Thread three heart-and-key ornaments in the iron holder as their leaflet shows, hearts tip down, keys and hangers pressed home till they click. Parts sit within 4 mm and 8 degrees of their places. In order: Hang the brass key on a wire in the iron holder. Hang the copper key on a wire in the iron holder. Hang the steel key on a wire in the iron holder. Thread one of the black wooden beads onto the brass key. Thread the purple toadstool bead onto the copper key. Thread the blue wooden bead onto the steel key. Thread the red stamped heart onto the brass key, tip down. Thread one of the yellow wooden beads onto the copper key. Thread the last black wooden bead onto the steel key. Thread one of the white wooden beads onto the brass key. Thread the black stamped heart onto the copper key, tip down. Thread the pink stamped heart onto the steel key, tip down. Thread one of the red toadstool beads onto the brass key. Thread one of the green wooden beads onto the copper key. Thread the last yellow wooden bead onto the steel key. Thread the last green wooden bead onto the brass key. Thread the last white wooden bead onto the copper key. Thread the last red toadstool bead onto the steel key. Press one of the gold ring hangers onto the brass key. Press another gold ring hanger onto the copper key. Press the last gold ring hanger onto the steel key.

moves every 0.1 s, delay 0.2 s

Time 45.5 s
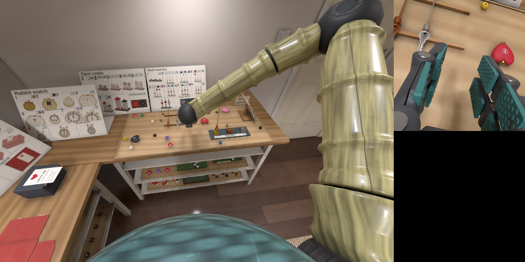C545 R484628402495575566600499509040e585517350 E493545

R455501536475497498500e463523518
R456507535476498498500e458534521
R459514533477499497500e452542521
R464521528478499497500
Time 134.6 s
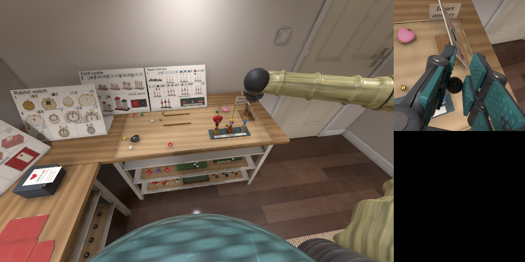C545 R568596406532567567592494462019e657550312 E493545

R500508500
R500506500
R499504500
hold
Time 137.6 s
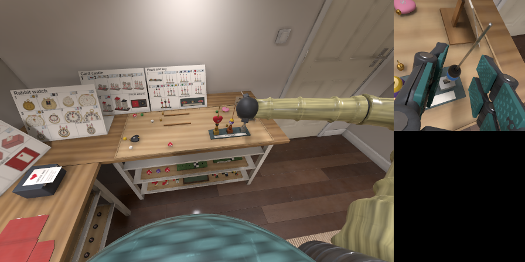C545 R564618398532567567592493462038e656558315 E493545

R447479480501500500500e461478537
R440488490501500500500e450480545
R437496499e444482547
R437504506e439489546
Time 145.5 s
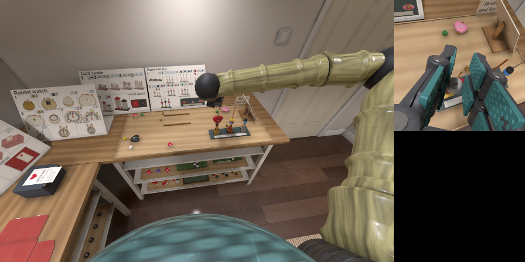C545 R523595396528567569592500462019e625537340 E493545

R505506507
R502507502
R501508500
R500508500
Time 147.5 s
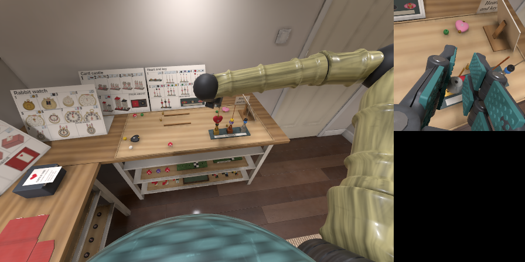C545 R521595394528567569592500462019e623536340 E493545

R508501508503500497500
R509501510507500495500e501501500
R508501509511500493500e496502503
R506503507512500491500e493497504
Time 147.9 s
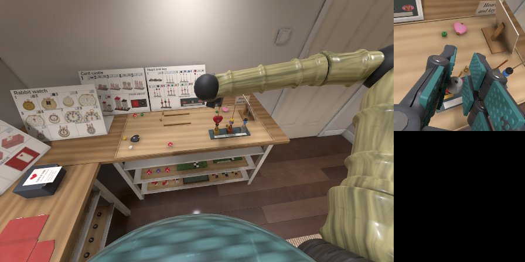C545 R523595396530565570592499462019e624536340 E493545

R504503505511500491500e490496505
R502504502508500493500
R501507501505500496500
R500508501
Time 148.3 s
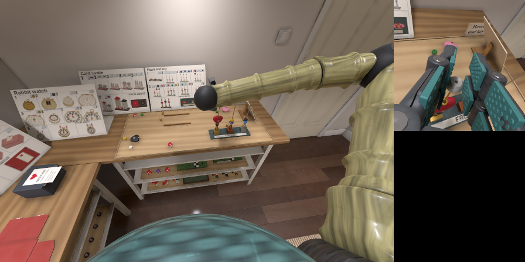C545 R526595399536549579592494462019e621536342 E493545

R500509500
R500508499
R500507499
R500505500
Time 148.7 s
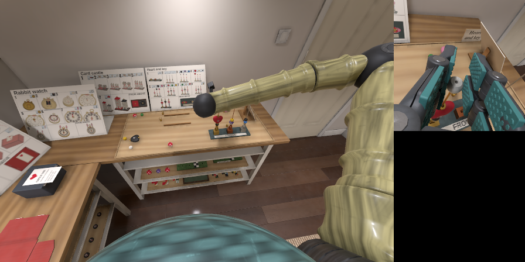C545 R526598399538544581592493461019e619537343 E493545

hold
hold
hold
R499507500
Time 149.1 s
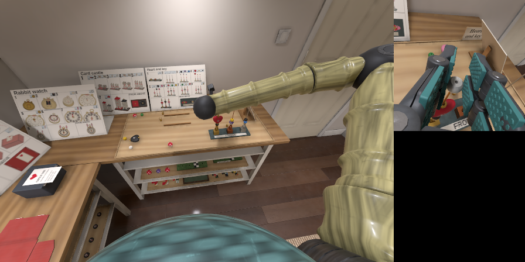C545 R527600399538544581592493461019e619538344 E493545

R499514500
R500521500
R500524499
R500523499
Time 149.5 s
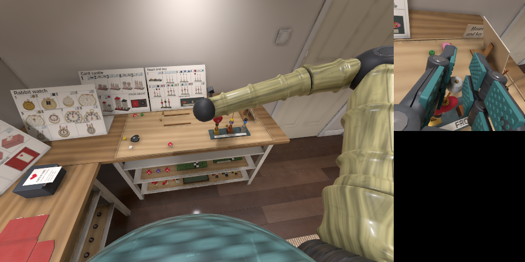C545 R526605399538544581592493461019e618541345 E493545

R500519500
R499513500
R499508499500500500519
R500504499
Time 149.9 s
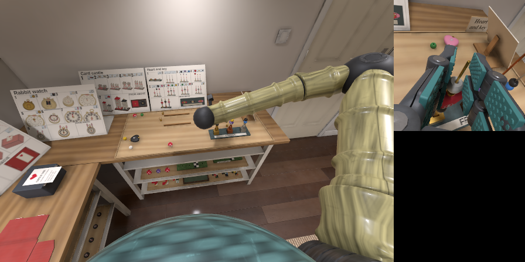C545 R526613399538544581592493461019e617544347 E493545

hold
hold
hold
hold
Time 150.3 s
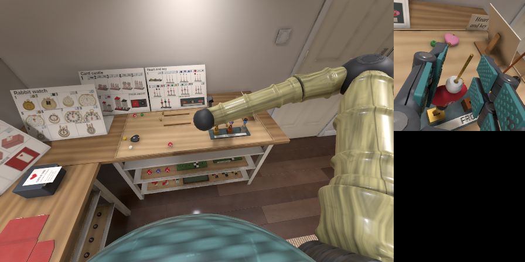C545 R526614399538544581592493461038e617545348 E493545

R497498495
R494495488
R488490478496500502500e495486499
R481487471491499504500e490472497
R468488471483500507500e484473500
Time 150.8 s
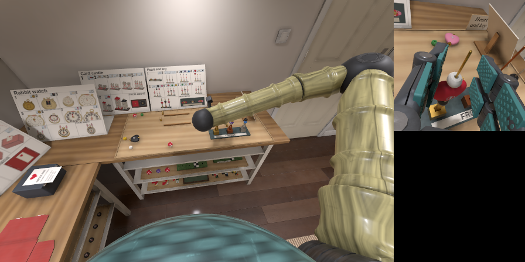C545 R525612396537545581592493461038e616544348 E493545

R456492475477502510500
R447498482474504512500
R443503489473506513500
R440506494473508513500
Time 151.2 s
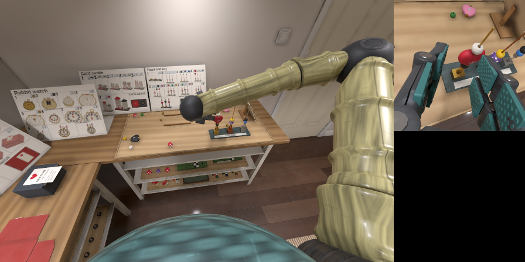C545 R510607384532569565592494462038e609536349 E493545

R439508498474508514530e464520520
R440510501475509515500e466526519
R441513504476511515500e467529518
R441514507477512516500e468532516
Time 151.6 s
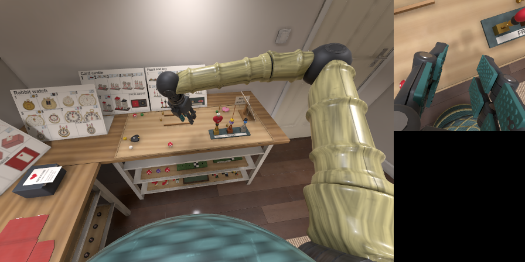C545 R484610382521593530588495453043e593541357 E493545

R441516508478513517500e470536514
R442518509480514518500e472540512
R443519511482516519500e474542510
R443521512483518519500
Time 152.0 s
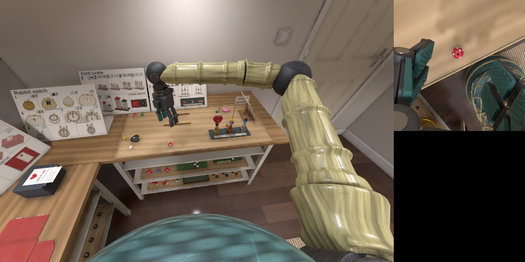C545 R458616384501600494579496439068e578555365 E493545

R444524512485519519500
R446528512488521519500
R449530511491524518500e491541500
R458532509494525515500e495536499
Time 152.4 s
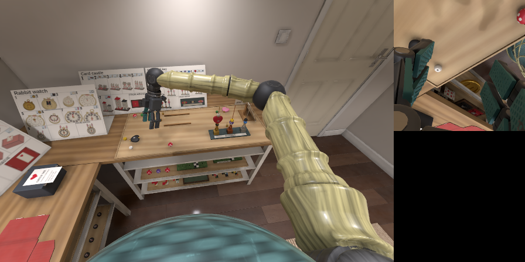C545 R434625389471592474561497421068e567574368 E493545

R468532506497523512500e501527498
R480526503499518508500e504517498
R491518501500512504500e504509499
R497509501501506502500
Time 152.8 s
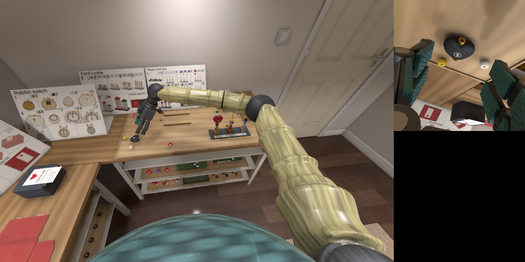C545 R417637392447582481532499405068e563588368 E493545

hold
R500501500500501501500
hold
R499502500
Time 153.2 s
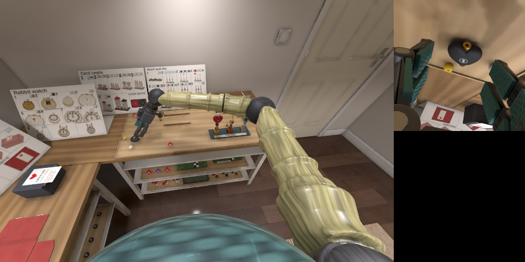C545 R415640393443581486524500403068e564591368 E493545

R494501498500499500500
R487501494500498500500
R480505491500495500500
R476511489500492500500
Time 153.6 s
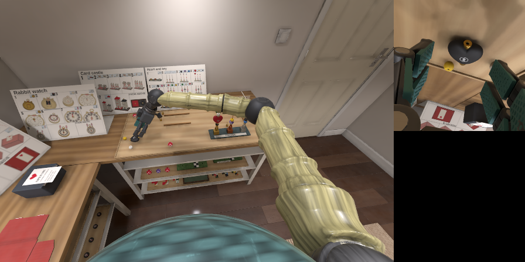C545 R413640392443581485525500403068e562591368 E493545

R482519492500493500500
R491524495500495500500
R498520498
R500513499
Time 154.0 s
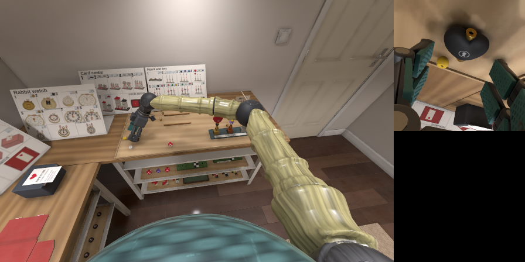C545 R405647388445581479535499406068e554596368 E493545

R500507500
hold
hold
hold
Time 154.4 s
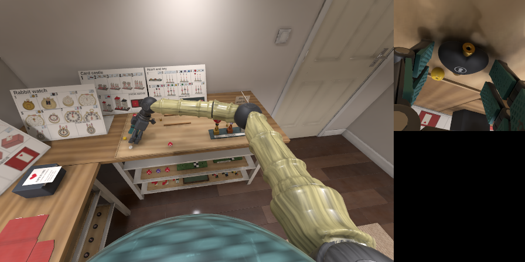C545 R405651388445581479535500406068e553598367 E493545

R500500500500500500479
hold
hold
hold
R500498500
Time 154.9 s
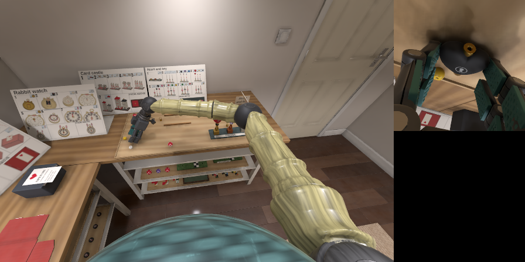C545 R405650388445581479535500406053e553598367 E493545

R500492500500500500492
R502480500502500497500
R507467500504502490500e494460505
R517459499506502482500e494444504
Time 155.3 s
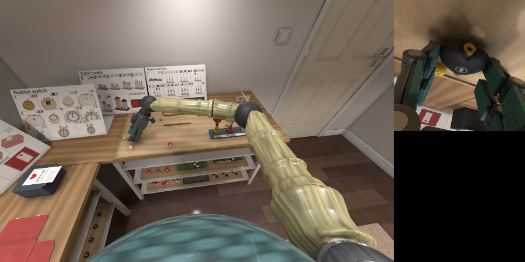C545 R405648388445581479535500406052e553597367 E493545

R531458497508500477500
R542461497509497474500
R549466496509495474500
R552469495509493476500
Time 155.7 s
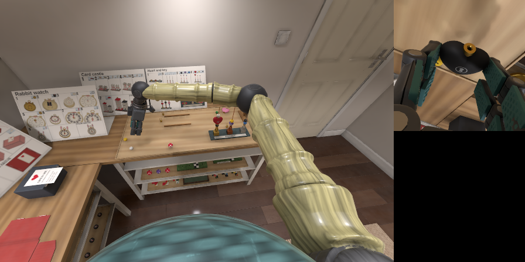C545 R416633388469594490534501406052e552578369 E493545

R554472495509492477500e509451492
R556474495509491478500e512458491
R557476495509490479500
R556477495510490481500
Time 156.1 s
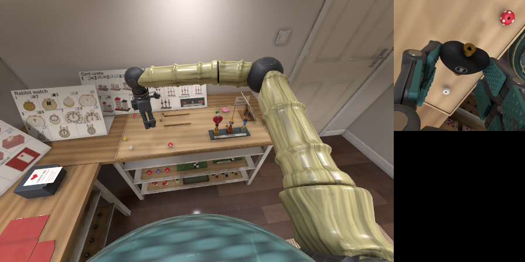C545 R439618386502600503544501410052e556552367 E493545

R557479495510489482500
R557480496510488484500e529468486
R557481497510487485500e534472485
R558482498510486486500e538473483
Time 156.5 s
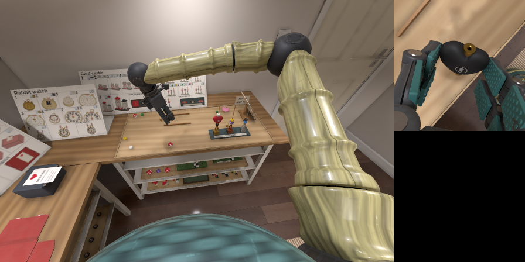C545 R464608384526594521558502419052e565536362 E493545

R558483498510486487500e542473480
R558484499510485489500e548478478
R559484500511484490500e554483475
R559486502511484492500
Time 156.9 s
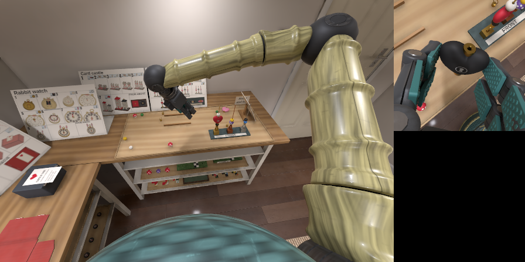C545 R489600383536583542574501433052e582525355 E493545

R558487503510483493500
R556489505509482494500
R552491507509483495500
R549494509508483497500
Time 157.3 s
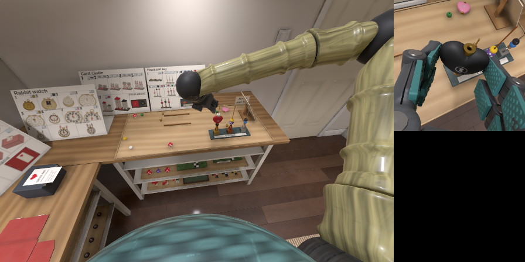C545 R514593384531571563589501455052e608520342 E493545

R547497512507481498500e564508446
R546499514507480498500e560499437
R540503518505478499500e554505439
R533509523502478500500e549523449
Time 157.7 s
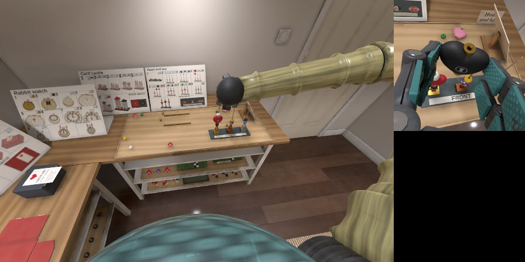C545 R535591389515562577598501481052e637524322 E493545

R521513522500482500500
R510512517499488500500
R501507509500493500500
R498503503
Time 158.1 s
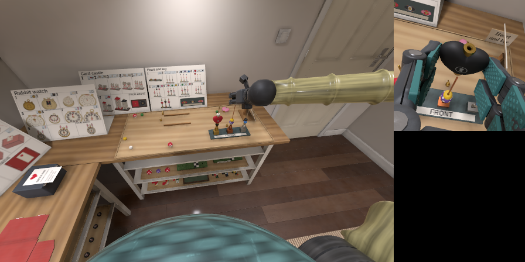C545 R547594398492560580600500510052e656532302 E493545

hold
hold
hold
hold
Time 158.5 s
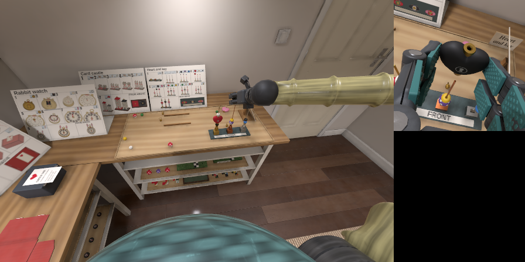C545 R548595400489560579599500514052e658534301 E493545

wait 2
R499501500
hold
R499501500
hold
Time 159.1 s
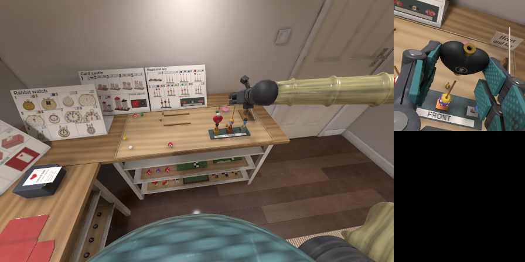C545 R548595400489560579599500514052e658534301 E493545

hold
R501503497499500500500
R502505494498499500500
R502506495
R501508497
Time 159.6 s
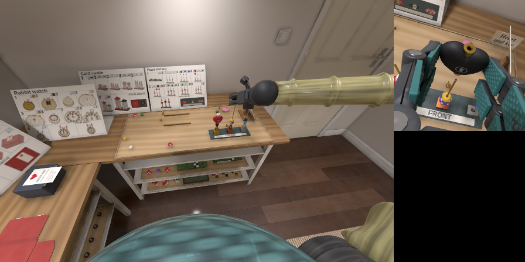C545 R548596399488561579599501514052e659534300 E493545

R499509499
R499508500
R500507500
R500506500
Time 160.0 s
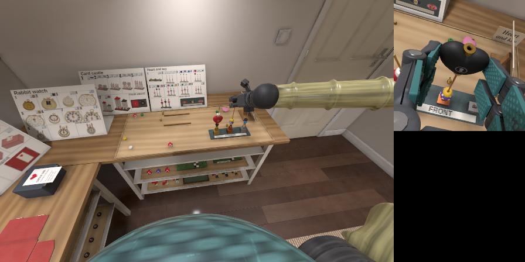C545 R548599398488561578599501515052e660536300 E493545

R500504500
hold
hold
R499507499
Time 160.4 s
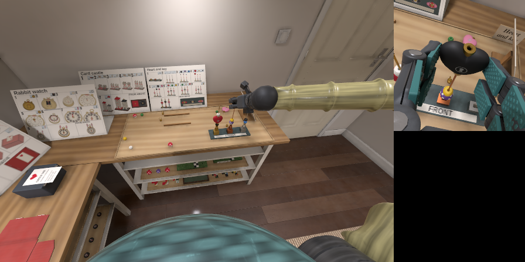C545 R548601398488561578599501515052e659536300 E493545

R499515499
R499525500
R500532500
R500533500
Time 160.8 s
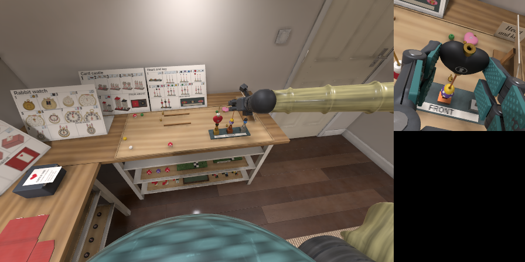C545 R548605398488561578599501515052e659537302 E493545

R499529499
R499523499
R499518500
R500513500
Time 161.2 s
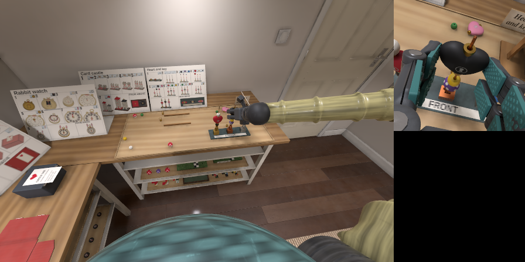C545 R548619398488561578599501515052e658543307 E493545

R500508499500500499510
R500505499
R499502500
hold
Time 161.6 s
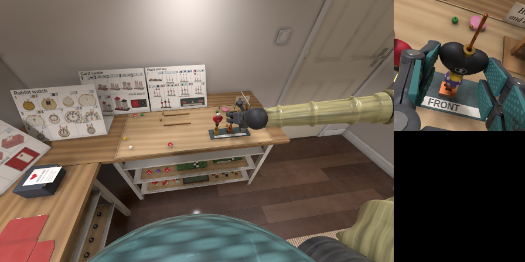C545 R548622398488561578599500515061e658544308 E493545

hold
hold
R500497494
R501492489499500500500
R502486483498501500500
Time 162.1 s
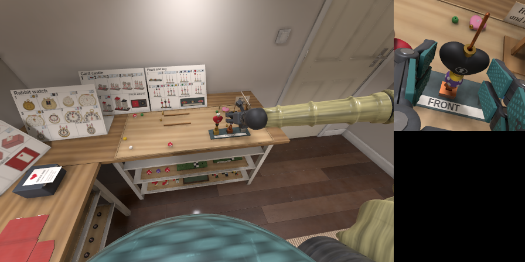C545 R548623398488561578599500515063e657544308 E493545

R503481481496504500500
R502475490492508499500
R501470505488511499500
R499471524485513499500
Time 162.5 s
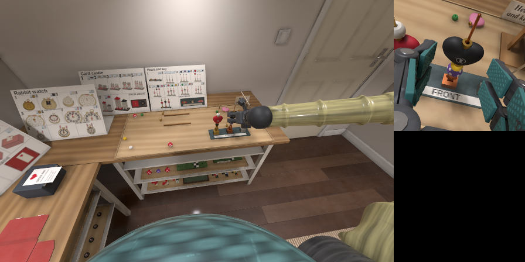C545 R549617391490564577599501512063e660542303 E493545

R499476539485513500505
R498487550485512501500
R498499555486511501500e461482535
R498509557487510501500e462493538
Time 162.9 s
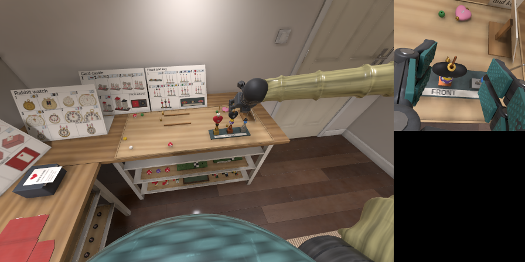C545 R550605400503578563600501494066e650527309 E493545

R499516556489509502500
R499522554490508502500
R500527551490508502500
R500531550491508503500
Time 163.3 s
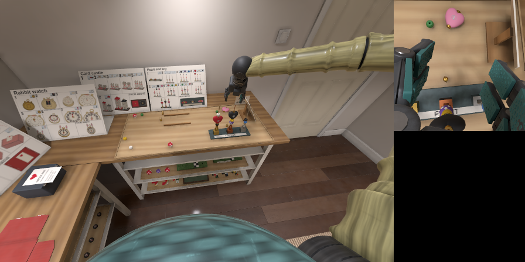C545 R549607424510589545598500479068e633522325 E493545

R500534549491508503500
R501537546491508503500
R501540542491509504500
R502540533492508504500
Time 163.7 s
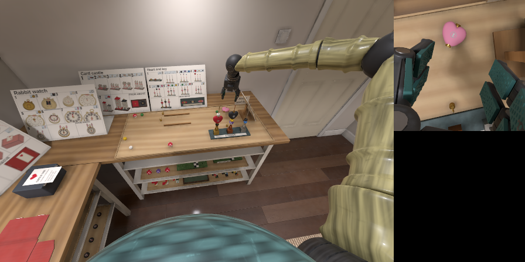C545 R549619447510595528594500467068e617530342 E493545

R502538524494507503500
R502529514496505502500
R501520505498503501500
R501510501
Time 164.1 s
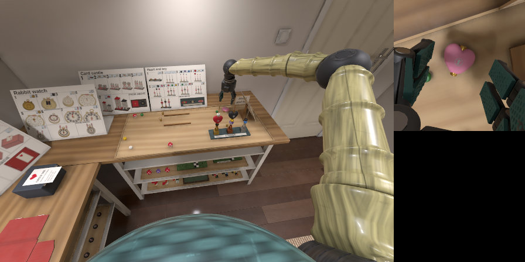C545 R549635462507599514590500456068e603545354 E493545

R500503500
hold
hold
hold
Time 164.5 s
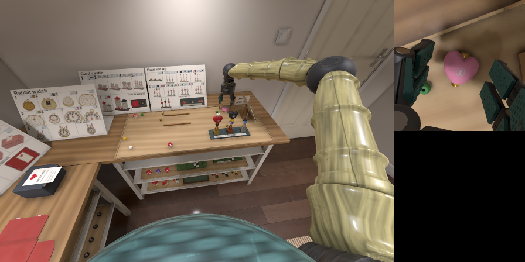C545 R549640463506599512588500453068e601549356 E493545

hold
R501500499
hold
hold
hold
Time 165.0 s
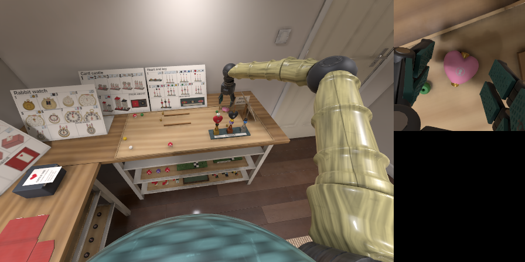C545 R549640463506599512588500453068e602549356 E493545

R501507498500501500500
R502515496500502500500
R502523496500502500500
R501527498500502500500
R499523499
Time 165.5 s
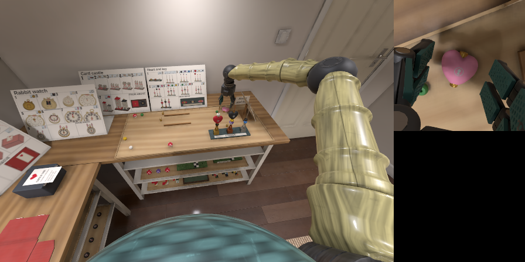C545 R550643462506599512588500452068e602550356 E493545

R499514500
R500506500
hold
hold
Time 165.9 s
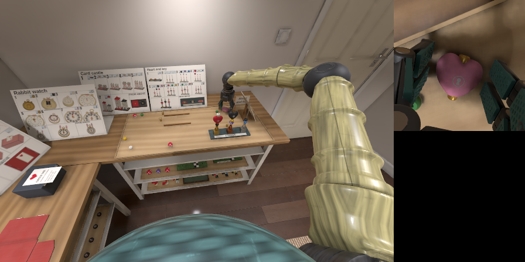C545 R550652462507599511587500450068e602554357 E493545

hold
hold
hold
R499500500
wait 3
R499501500500500499479
hold
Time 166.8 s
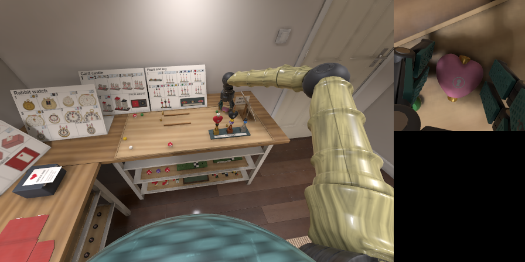C545 R550652462507599512587500450068e602554357 E493545

R499501500500500500500
hold
hold
hold
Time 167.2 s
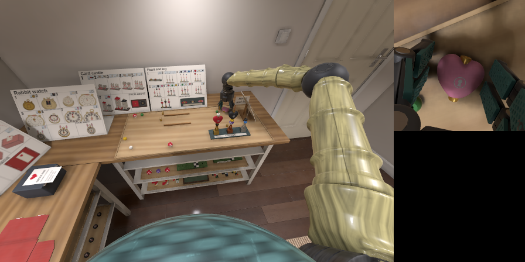C545 R550653462507599512587500450068e601554357 E493545

hold
hold
R500497500
R500491500500500500494
R500479499504498498500
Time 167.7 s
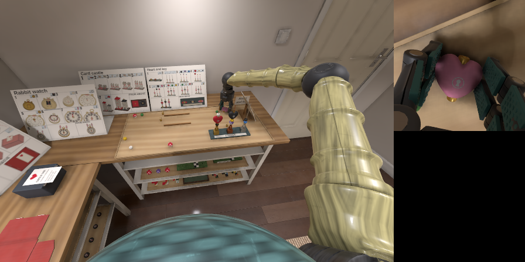C545 R550653462507599512587500450051e601554357 E493545

R499466497510495495500
R497456492516492492500e518459481
R496450486521489490500e522453475
R495448480524487490500e525451469
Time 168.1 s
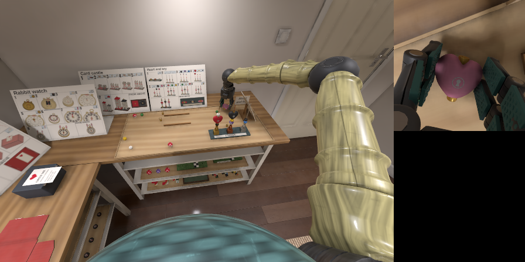C545 R550644462510598519589500454051e604547354 E493545

R495448475525487491500e527455466
R496449471525488492500e530463464
R498451468526489493500e534474463
R503454465526489494500e541487462
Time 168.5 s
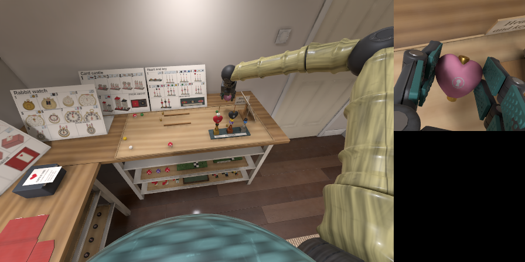C545 R548621453517582554596500470051e615527342 E493545

R508457462526490495500
R513463459527490497500
R517470455528490498500
R522478454527491498500e553530455
